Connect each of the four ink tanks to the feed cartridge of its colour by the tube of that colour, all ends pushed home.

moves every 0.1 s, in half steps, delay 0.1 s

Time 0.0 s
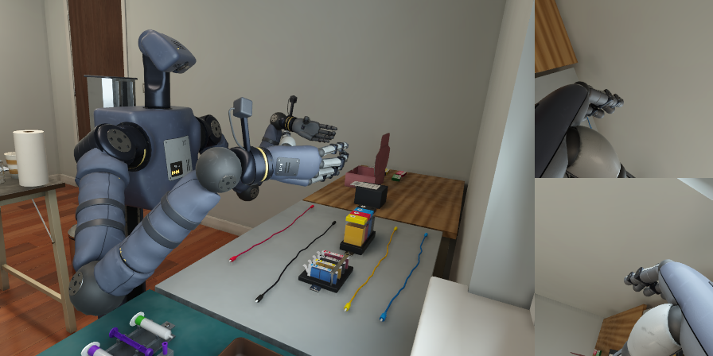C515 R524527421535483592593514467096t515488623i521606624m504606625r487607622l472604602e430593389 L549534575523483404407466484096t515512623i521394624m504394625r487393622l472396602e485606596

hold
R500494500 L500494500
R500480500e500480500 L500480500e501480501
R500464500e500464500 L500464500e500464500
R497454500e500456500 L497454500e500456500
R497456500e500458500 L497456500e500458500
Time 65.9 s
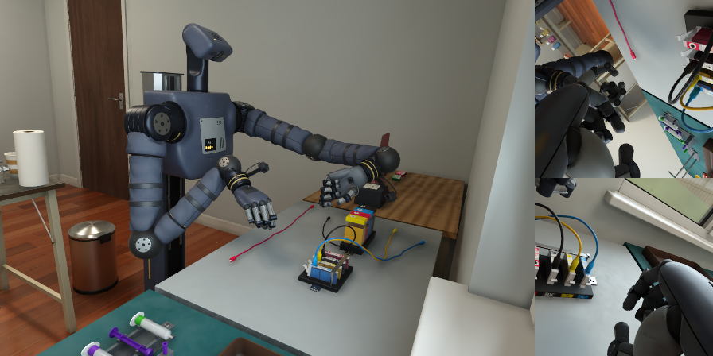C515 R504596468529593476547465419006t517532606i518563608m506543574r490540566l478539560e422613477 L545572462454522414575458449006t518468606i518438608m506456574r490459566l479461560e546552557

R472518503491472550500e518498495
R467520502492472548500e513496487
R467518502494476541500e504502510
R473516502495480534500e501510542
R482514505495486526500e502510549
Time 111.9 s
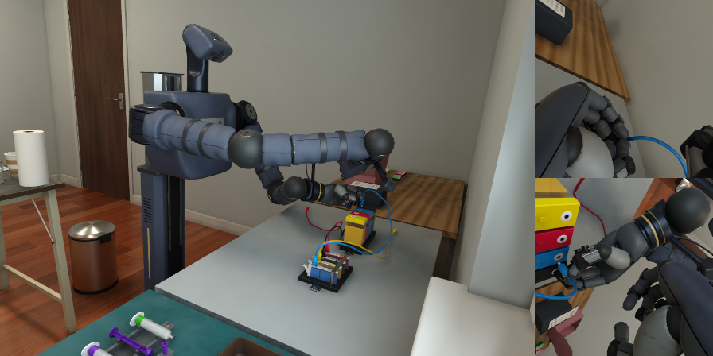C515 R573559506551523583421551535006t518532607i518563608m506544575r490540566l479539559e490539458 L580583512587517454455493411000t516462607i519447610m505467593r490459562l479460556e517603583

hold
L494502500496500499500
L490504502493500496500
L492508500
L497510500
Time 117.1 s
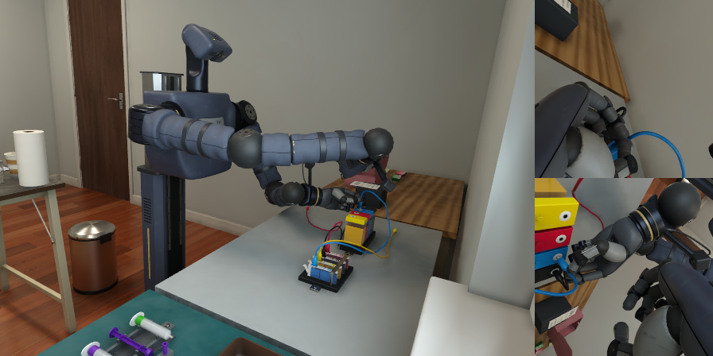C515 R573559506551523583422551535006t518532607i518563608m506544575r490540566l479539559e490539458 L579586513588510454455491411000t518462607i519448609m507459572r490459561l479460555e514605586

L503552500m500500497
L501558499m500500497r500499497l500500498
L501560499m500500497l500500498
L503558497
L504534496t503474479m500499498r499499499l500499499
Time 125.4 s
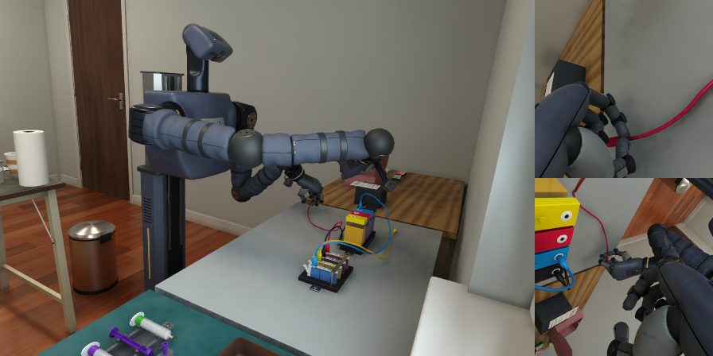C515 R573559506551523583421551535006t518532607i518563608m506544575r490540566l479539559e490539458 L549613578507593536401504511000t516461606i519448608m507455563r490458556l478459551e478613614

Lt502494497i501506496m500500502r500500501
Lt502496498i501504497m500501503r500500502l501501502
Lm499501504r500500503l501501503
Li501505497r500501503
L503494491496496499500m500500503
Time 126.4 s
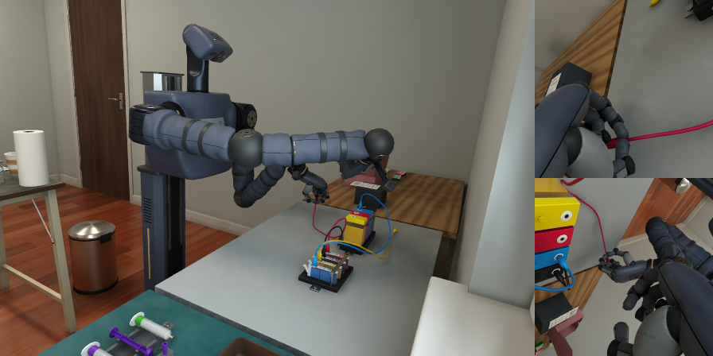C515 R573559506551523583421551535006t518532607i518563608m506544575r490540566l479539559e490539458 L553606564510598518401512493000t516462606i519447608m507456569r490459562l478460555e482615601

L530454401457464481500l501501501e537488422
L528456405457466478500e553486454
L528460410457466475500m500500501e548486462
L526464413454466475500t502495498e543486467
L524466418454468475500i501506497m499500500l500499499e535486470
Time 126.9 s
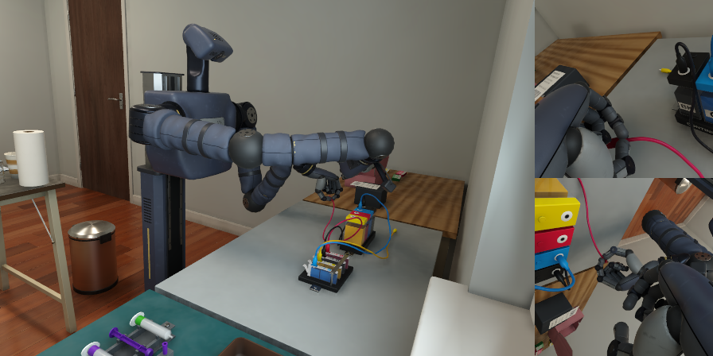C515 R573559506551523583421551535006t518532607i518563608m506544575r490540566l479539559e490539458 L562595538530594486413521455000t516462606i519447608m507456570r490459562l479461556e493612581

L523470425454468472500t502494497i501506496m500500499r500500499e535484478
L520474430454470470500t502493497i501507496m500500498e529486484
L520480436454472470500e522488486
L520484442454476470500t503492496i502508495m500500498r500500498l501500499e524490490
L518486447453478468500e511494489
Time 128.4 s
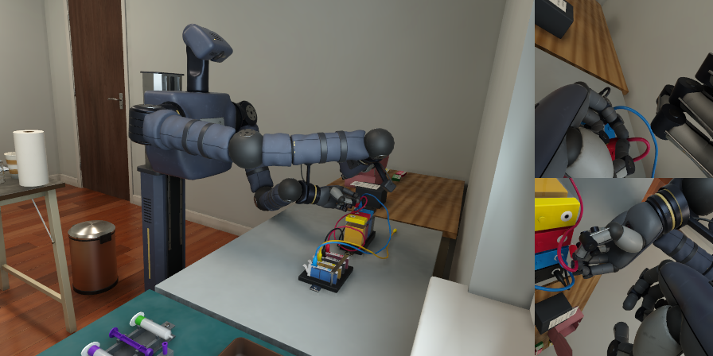C515 R573559506551523583421551535006t518532607i518563608m506544575r490540566l479539559e490539458 L576583503587517454455493411000t516461606i519447609m507455564r490457557l478459552e504607572

hold
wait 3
Lm499503506
Lm499502507
Lm499502507
Lm500502506
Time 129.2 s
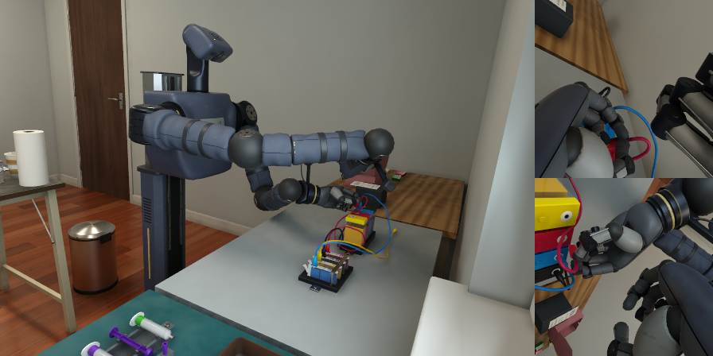C515 R573559506551523583421551535006t518532607i518563608m506544575r490540566l479539559e490539458 L576583503587517454455493411000t516461606i519447609m506458569r490457556l478458551e504607572

Lm500502506
Lm500502506
Lm500502505
hold
hold
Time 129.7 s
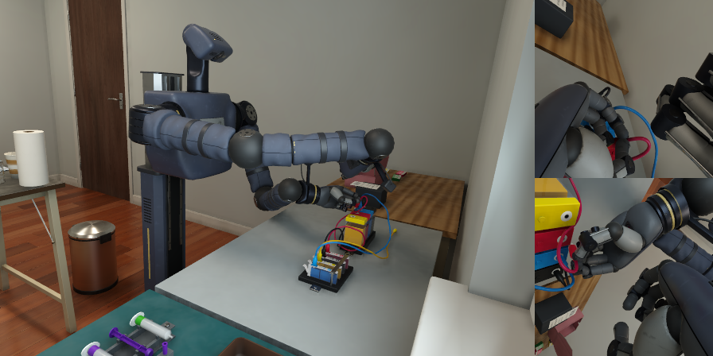C515 R573559506551523583421551535006t518532607i518563608m506544575r490540566l479539559e490539458 L576583503587517454455493411000t516461606i519447609m506462577r490457556l478458551e504607572

hold
Lm500502506
hold
Lm500502506
Lm499501506
Lm499500507
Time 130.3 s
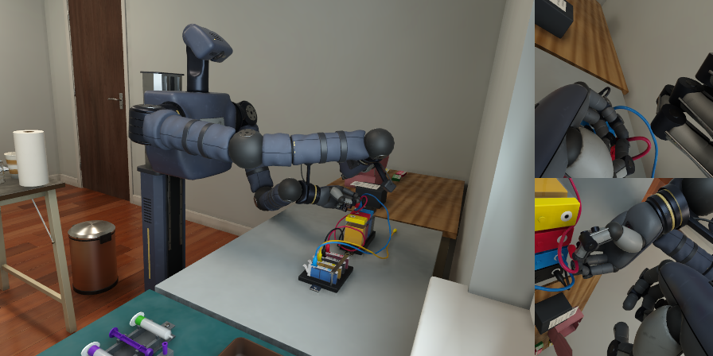C515 R573559506551523583421551535006t518532607i518563608m506544575r490540566l479539559e490539458 L576583503587517454455493411000t516461606i519447609m506465585r490457556l478458551e504607572

Lm499499507
hold
hold
Lm500499506
Lm501499507
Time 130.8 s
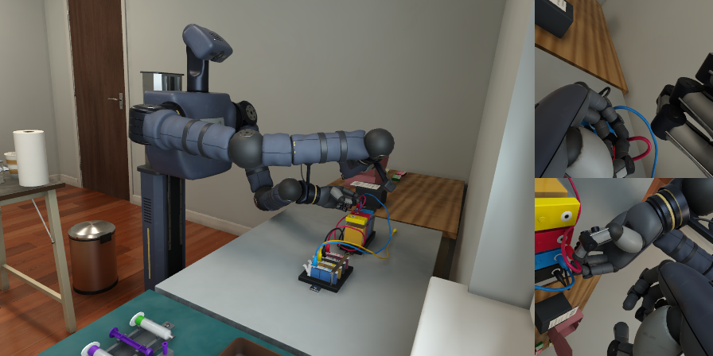C515 R573559506551523583421551535006t518532607i518563608m506544575r490540566l479539559e490539458 L576583503587517454455493411000t516461606i519447609m505467590r490457556l478458551e504607572

Lm501498508
Lm500496509
Li502510493m499495510
Lm500495510
Lm500495510
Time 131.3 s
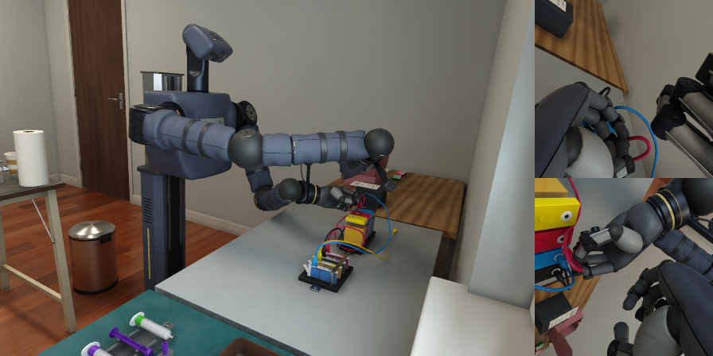C515 R573559506551523583421551535006t518532607i518563608m506544575r490540566l479539559e490539458 L576583503587517454455493411000t516461606i520447610m506467594r490457556l478458551e504607572

Lm500495510
hold
hold
Lm498494509
hold
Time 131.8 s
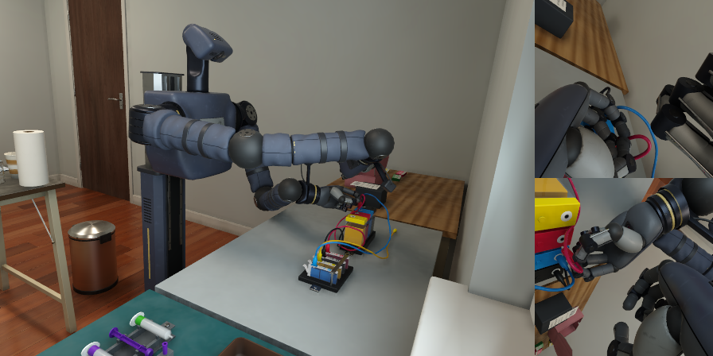C515 R573559506551523583421551535006t518532607i518563608m506544575r490540566l479539559e490539458 L576583503587517454455493411000t517460606i521447610m507467595r490457556l478458551e504607572

hold
hold
hold
L491502497497500497500e504498504
L484506493494500494500m502502497e506498506
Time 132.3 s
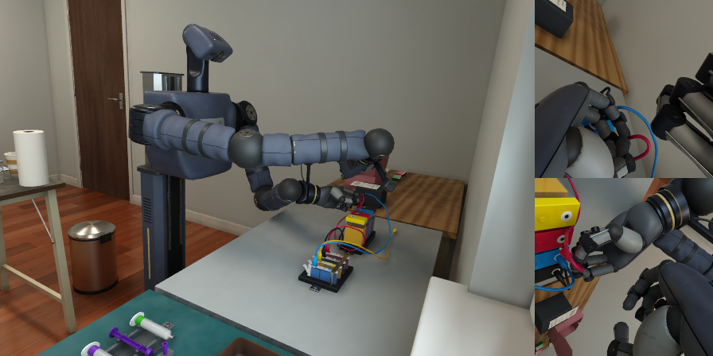C515 R573559506551523583421551535006t518532607i518563608m506544575r490540566l479539559e490539458 L575583503587517454455493411000t517460606i521446610m505466596r490457556l478458551e504607572

L487510496m503503495e510498507
L496510499m504503494e511498508
L501510501m504502496e507500507
L500510503m502502498e501502504
L500508503m499501501
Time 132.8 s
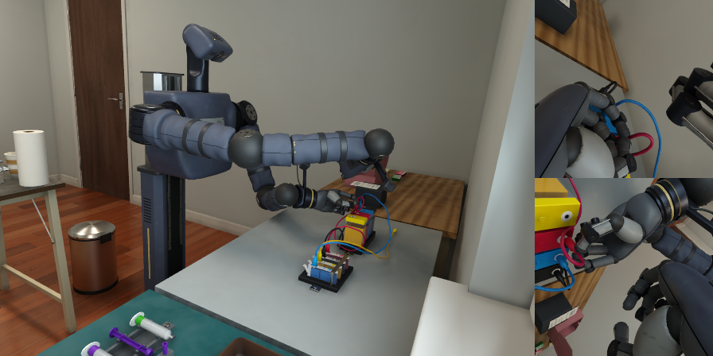C515 R573559506551523583421551535006t518532607i518563608m506544575r490540566l479539559e490539458 L574586503588514454455492411000t518460606i521447610m509468591r490457556l478458551e506606574

hold
hold
hold
L500496500m498498505
L500488500m497496507
L500484500m497495509
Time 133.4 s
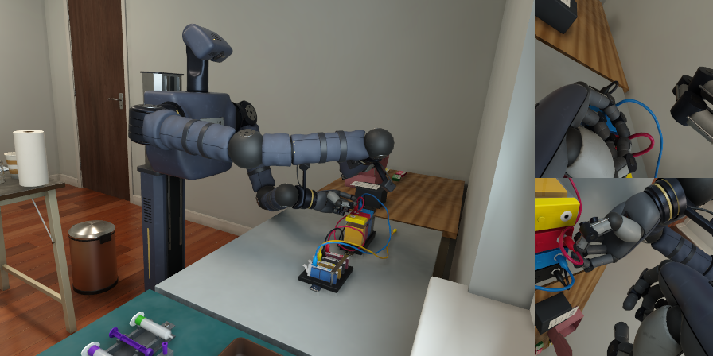C515 R573559506551523583421551535006t518532607i518563608m506544575r490540566l479539559e490539458 L573586503588514454455492411000t518460606i521447610m507468592r490457556l478458551e506607574

L500486500m498494509
Lm500495507
Li500509494m502496504
hold
hold
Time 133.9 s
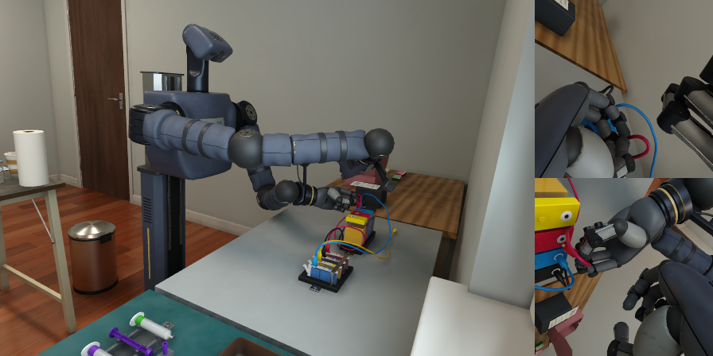C515 R573559506551523583421551535006t518532607i518563608m506544575r490540566l479539559e490539458 L574583503588514454455492411000t517460606i520446610m505466597r490457556l478458551e507606573

hold
hold
L499502501504500510500
L499504501507502518500
L499506501
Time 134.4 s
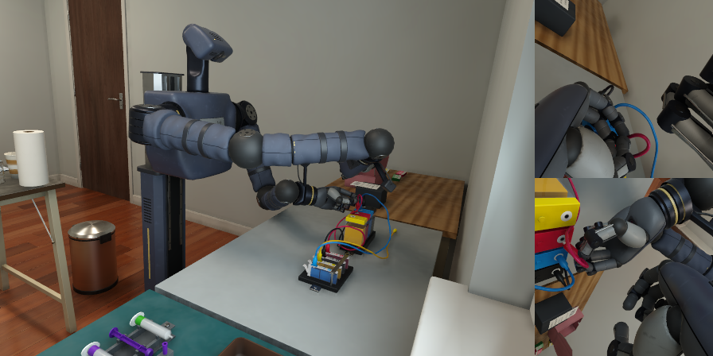C515 R573559506551523583421551535006t518532607i518563608m506544575r490540566l479539559e490539458 L573584503587519454455491411000t518459606i519445611m506466596r490457556l478458551e506606572

L500510503501500504500
L500512503
L501510501
L501508501
hold
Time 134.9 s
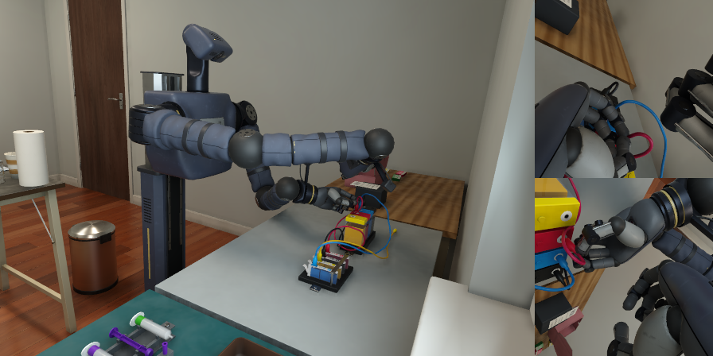C515 R573559506551523583421551535006t518532607i518563608m506544575r490540566l479539559e490539458 L573586503586522454455491411000t518459606i519445611m506466596r490457556l478458551e505606572

hold
hold
L500506500
hold
L500498500
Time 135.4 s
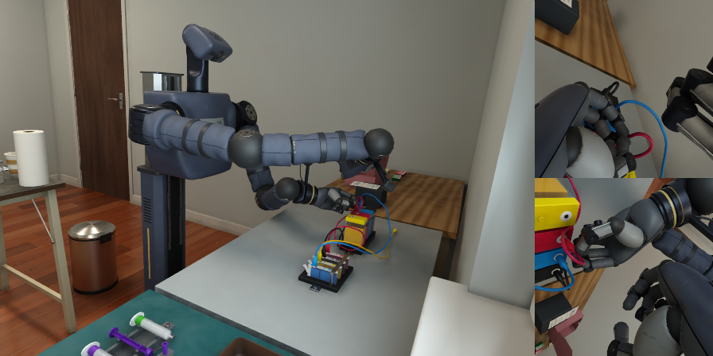C515 R573559506551523583421551535006t518532607i518563608m506544575r490540566l479539559e490539458 L573586503586522454455491411000t518459606i519445611m506465596r490457556l478458551e505606573

L500488500
L500484500
L500484500e510494498
L500490500
hold
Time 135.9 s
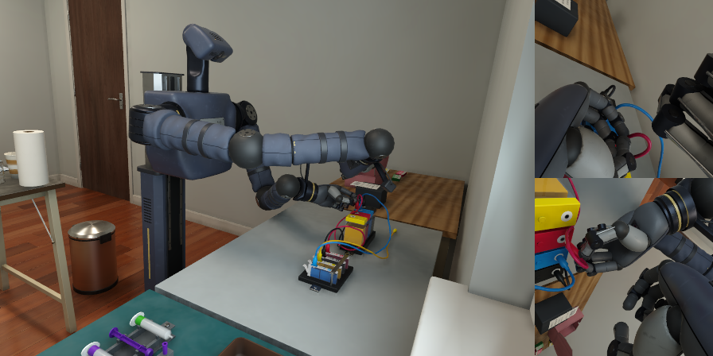C515 R573559506551523583421551535006t518532607i518563608m506544575r490540566l479539559e490539458 L573583503586523454455491411000t518459606i519445611m506465596r490457556l478458551e506606572

hold
hold
L499504501500500497500
L500510503499500496500
L501512501499500496500
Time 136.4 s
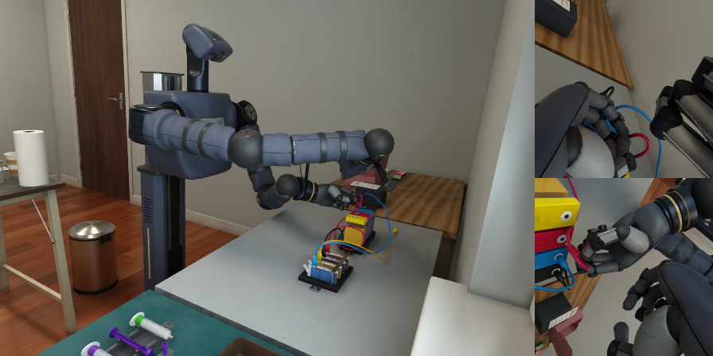C515 R573559506551523583421551535006t518532607i518563608m506544575r490540566l479539559e490539458 L573583503586522454455491411000t518459606i519445611m506465596r490457556l478458551e507606572

L500512500
L500510500
L500510500
hold
hold
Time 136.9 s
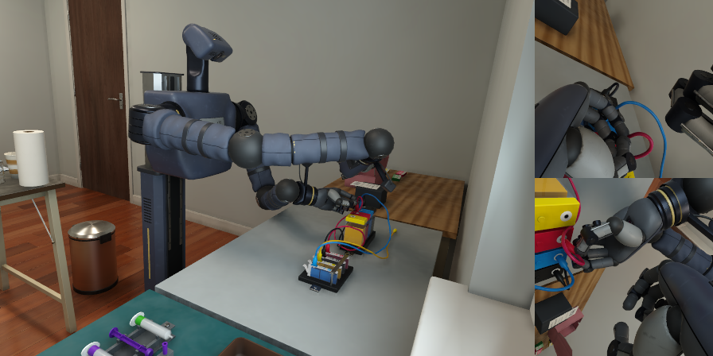C515 R573559506551523583421551535006t518532607i518563608m506544575r490540566l479539559e490539458 L574586504586520454455491411000t518459606i519445611m506465596r490457556l478458551e506606574

hold
L503508506499500496500t500496498i501508494m500492477r500503509l501503508
L506510508497500494500t501490494i502514490m500493476r500502507l501502506
L506516508497500497500t502483489i504520485m500495482r500500503l501501502
L504524504t503478484i505523480m500499495r500500497l501499498
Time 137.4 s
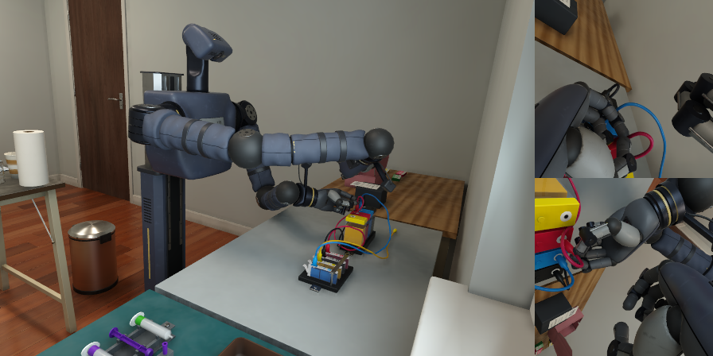C515 R573559506551523583422551535006t518532607i518563608m506544575r490540566l479539559e490539458 L574586504587516453454491412000t518460606i519446610m506459574r490459562l478460557e506607575

L503532503t504476482i506524478m500500497r500500497
L500536503t504475481i506525477m500500497r500500497l500499498
L500540503m500500497r500499497l500500498
L500546503m500500497l500500498
L500546503m500500497l500499498
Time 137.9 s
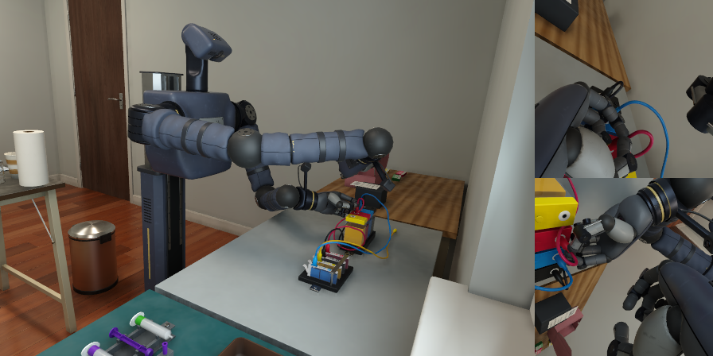C515 R573559506551523583422552535006t518532607i518563608m506544575r490540566l479539559e490539458 L575588504587513453454491412000t519460606i519447610m506458569r490459558l479459553e505607576

L500544503m500500497r499499499
L500532503
L500520503m500499498r500499499l500500499e501502504
L500510503504498504500e506500503
L500500503
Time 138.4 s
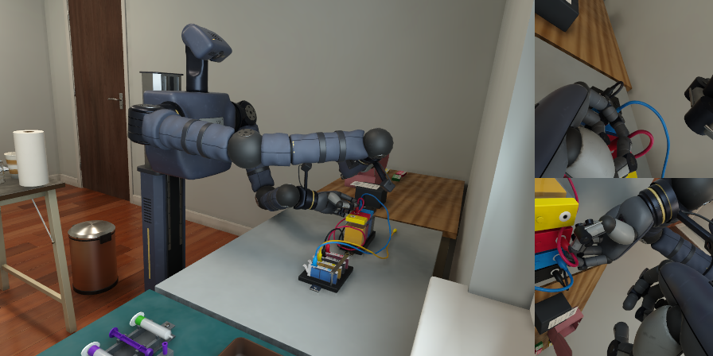C515 R573559506551523583422551535006t518532607i518563608m506544575r490540566l479539559e490539458 L575588505587516454454491411000t518460606i519447610m506458565r490457556l478458551e506607576

L499500501m500499499
L499500501
hold
Lm500499499
Lt504475481
Lt502482487i504518484m500500502r500501502l500501501
Lt500496497i501504494m500500504r500501503l501502506
Lt499507501i499493498m500501509r500502508l501502505
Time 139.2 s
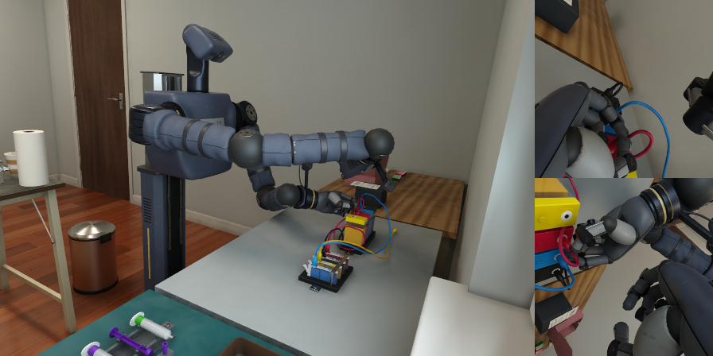C515 R573559506551523583421551535006t518532607i518563608m506544575r490540566l479539559e490539458 L575588505587516454455491411000t518460606i519447610m506456564r490458556l478459551e506607576

Lt500509500i499491498m500500505r500501505
Lt500510501i499492499l500500502
Lt500504500i499496500m500500502r500500502
Li500500501m500501503l500500502
L497498503t500499500m500500502r500500502
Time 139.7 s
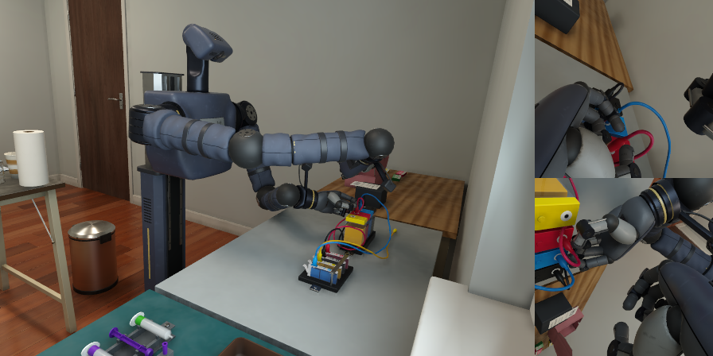C515 R573559506551523583421551535006t518532607i518563608m506544575r490540566l479539559e490539458 L575588505587517454455491411008t518469606i518437607m506457572r490460564l478461557e506607576

L482492513501502501500t500499500m500499502r500500502l500500502
L466484526506504503500
L460464547519512510500l501500501
L461450566534520516500e514504552
L477450572544524521500e531494555
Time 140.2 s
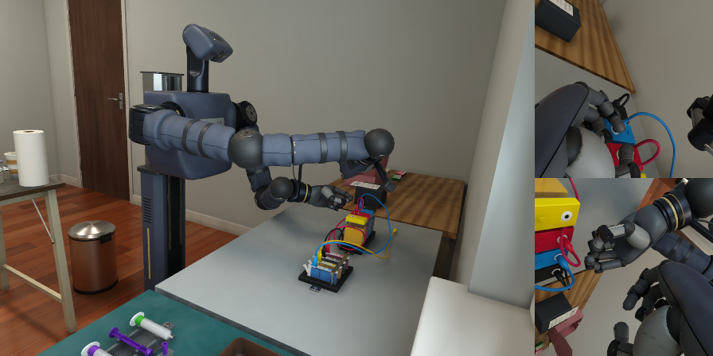C515 R573559506551523583421551535006t518532607i518563608m506544575r490540566l479539559e490539458 L568584510584523451451495413006t518468606i518438608m506456574r490460566l478461559e504609581

L497460569546526522500e540488547
L517472561547526523500e532488536
L532486553547526523500e522492524
L547498546547528523500e514494514
L559510540547528523500e530486515
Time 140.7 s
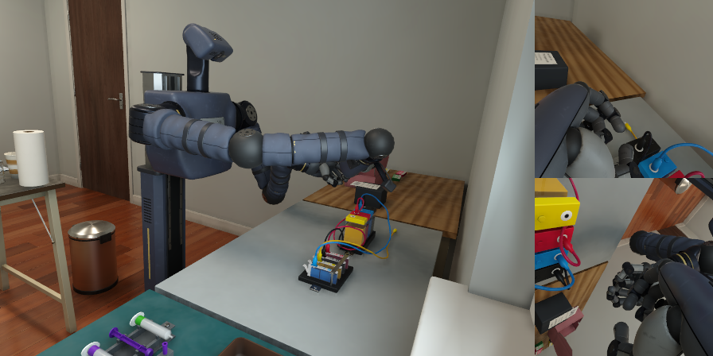C515 R573559506551523583421551535006t518532607i518563608m506544575r490540566l479539559e490539458 L568576528563560451430516430006t518468606i518438608m506456574r490460566l479461560e512607592

L571520533546526522500
L580528524546526522500
L587534517547528523500
L588540510547528523500
L589546503547526523500
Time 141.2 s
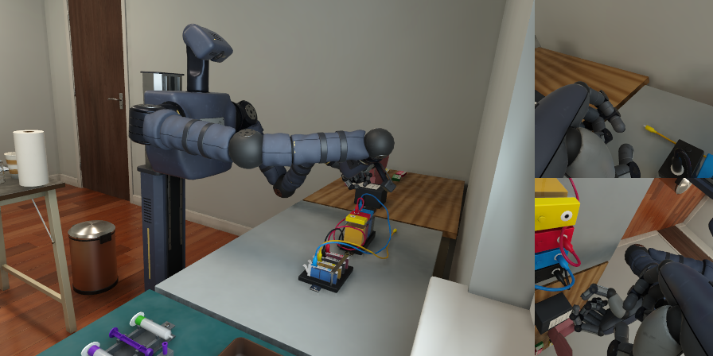C515 R573559506551523583421551535006t518532607i518563608m506544575r490540566l479539559e490539458 L589584537533591473410522463006t518468606i518438608m506456574r490460566l479461560e527597597

L588550496546526522500
L580552489544526521500
L573552485543526519500
L561544481537522516500
L546536481531518514500
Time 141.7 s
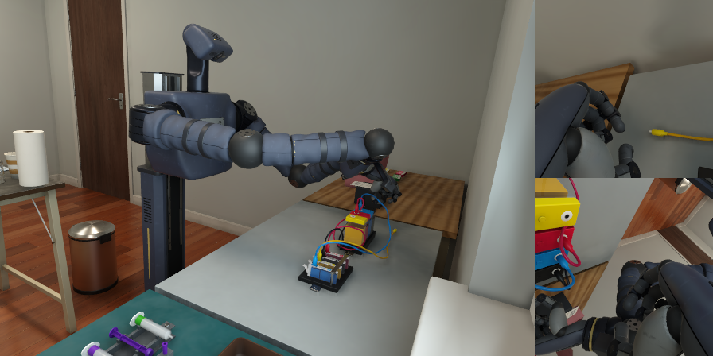C515 R573559506552523583421551535006t518532607i518563608m506544575r490540566l479539559e490539458 L609598537510599507401510492006t518468606i518438608m506456574r490460566l479461560e539585591

L529528484523514511500
L518520487516510507500
L508510494509506503500
hold
hold
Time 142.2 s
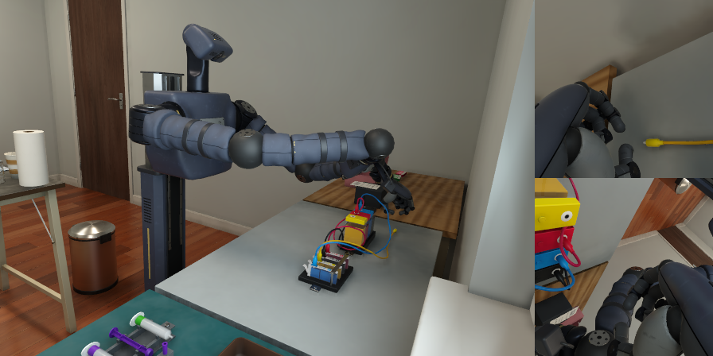C515 R573559506551523583421551535006t518532607i518563608m506544575r490540566l479539559e490539458 L615603534503597522400502503006t518468606i518438608m506456574r490460566l479461560e542580586

L499514499
L500530497e496508504
L499546496499500499500e492512506
L500554497
L499554499497500500500
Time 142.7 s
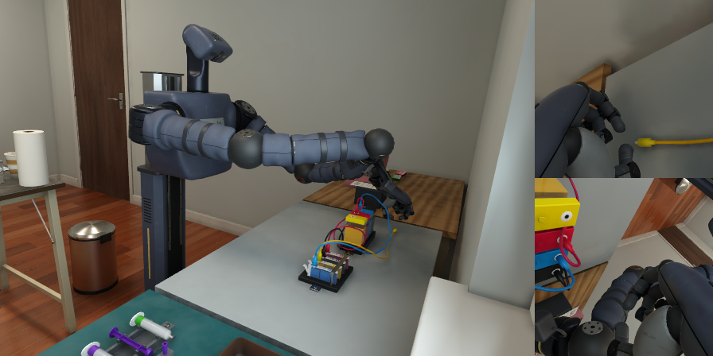C515 R573559506551523583421551535006t518532607i518563608m506544575r490540566l479539559e490539458 L615610534504598522400503503006t518468606i518438608m506456574r490460566l479461560e540583586

L499546499
L499536499
L499526499
L500512500
hold
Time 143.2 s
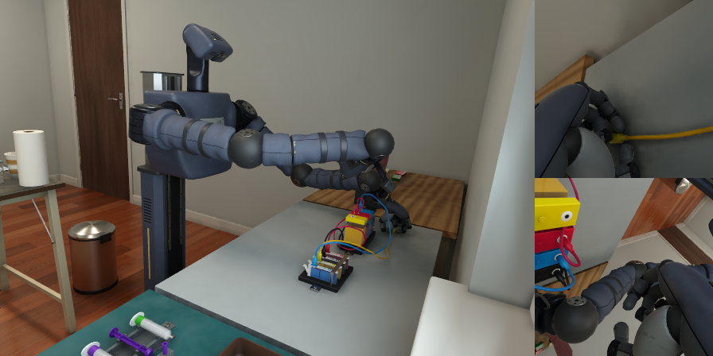C515 R573559506551523583421551535006t518532607i518563608m506544575r490540566l479539559e490539458 L615620533504598521400503503006t518468606i518438608m506456574r490460566l479461560e538585586

hold
hold
L497506497
L496506496
L496506496
hold
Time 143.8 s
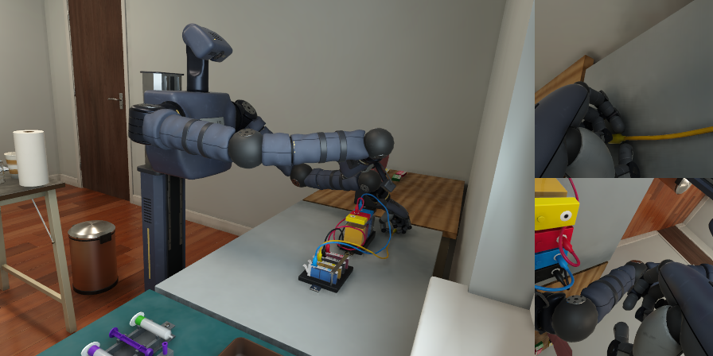C515 R573559506551523583421551535006t518532607i518563608m506544575r490540566l479539559e490539458 L615620533504598520400504503006t517468606i518438607m506456574r490460566l479461560e538585586

hold
Lt500501501
Lt500497501i500503501
Lt500496501i500504501
Li500505500
Lt501497500i501505500
Li501505500
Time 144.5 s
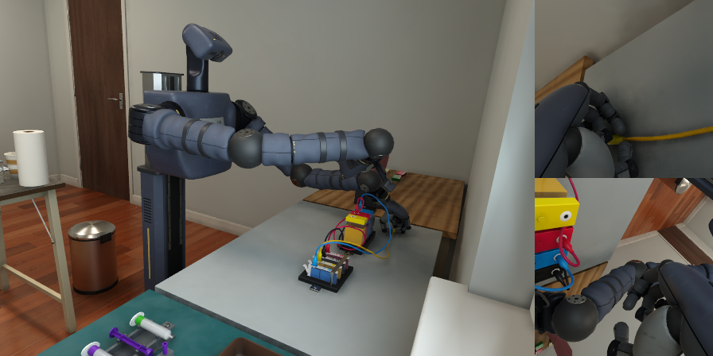C515 R573559506551523583422551535006t518532607i518563608m506544575r490540566l479539559e490539458 L615620533504598520400504503000t517464606i518442608m506456574r490460566l479461560e538585586

Li500504500
Lt500498500i499499500
Lt500502500i500500501
Lt501492495i502509495m500500499r500500498l500500499
Lt503483489i504517489m500500497r500500497l500500497
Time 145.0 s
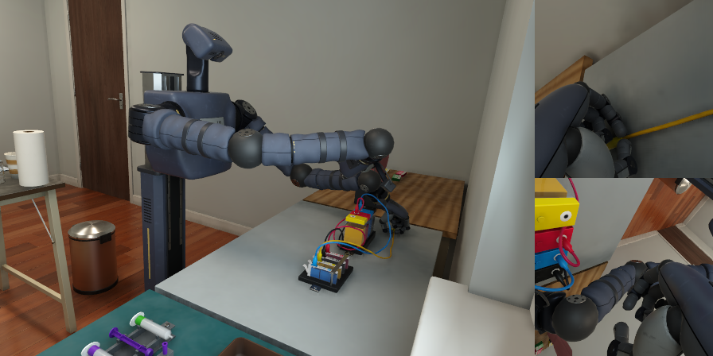C515 R573559506551523583422551535006t518532607i518563608m506544575r490540566l479539559e490539458 L615620533504598520400503503000t517463606i519445607m506456574r490460566l479461560e538585586

L499504501t504476483i505522483
L499498501i504521484m500500497r500500497l501500497
L499488501t503478485m500500497r500500497
L500468500t502482488i503516489m500500497l501499498
L500454500t502485491i503514492m500500497r499500497l500500498
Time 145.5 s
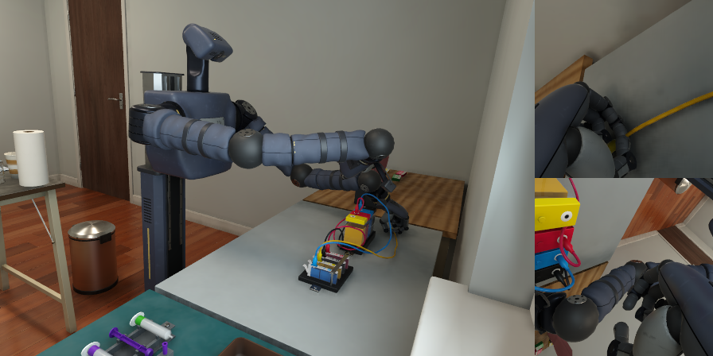C515 R573559506551523583421551535006t518532607i518563608m506544575r490540566l479539559e490539458 L615619533504598521400503503000t519459604i520451605m506456570r491460562l479461556e538585586

L500466500t501489494i502511495m500500497l500500498
Lt500491495i501508496m500500497r500499497l500500498
Lt500493497i501506497m500500497r500499498l500499498
Lt500496498i500504498m500500499r500498499l500499499
Lt500496498i500503498m500500502r500499501l500500501
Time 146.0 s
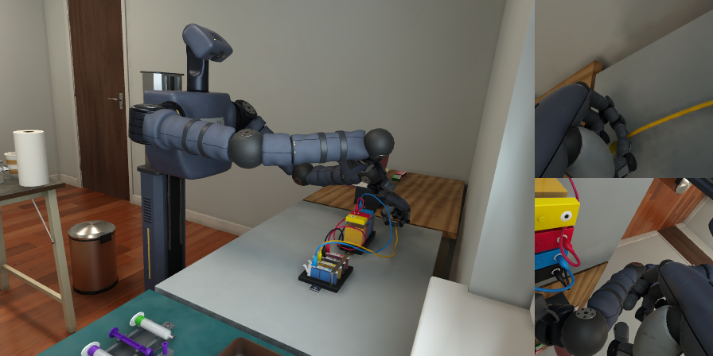C515 R573559506551523583421551535006t518532607i518563608m506544575r490540566l479539559e490539458 L615613533504598521400503503000t518460606i520450607m506456565r490459558l479460552e540584586

Lm500500503r500500503l500500503
Li501505497m500500503
Lm500500502
Lm500500502r500500501
Ll501501501
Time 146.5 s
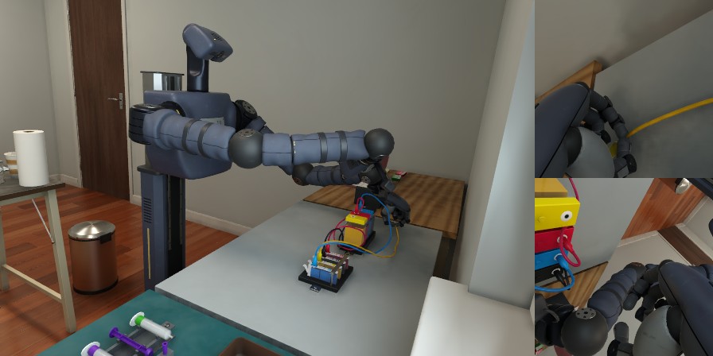C515 R573559506551523583421551535006t518532607i518563608m506544575r490540566l479539559e490539458 L615613533504598521400503503000t517461607i519449608m507456568r490459561l478459555e540584586

L500498500
R497500497 L499478501494496497500
R494500492 L497452500489492495500
R488498486 L492418500481488490500
R484498482 L484392499474484486500e510490513
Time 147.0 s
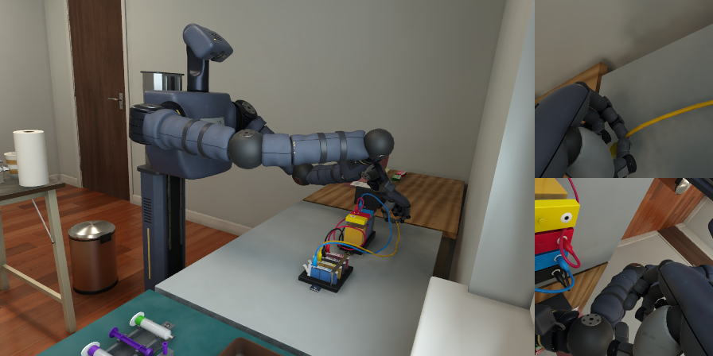C515 R573559505551523583421551535006t518532607i518563608m506544575r490540566l479539559e489540456 L614606532506599515400506499000t517461607i519448608m507456569r490459561l479460556e540583587

R481500479 L473380496467480482500
R480500475 L463378492460476481500r500500501
R474500469 L450390485457474478500m500500501
R471500464 L439406480456474477500l500500501
R470500462e471500464 L429428473454474478500
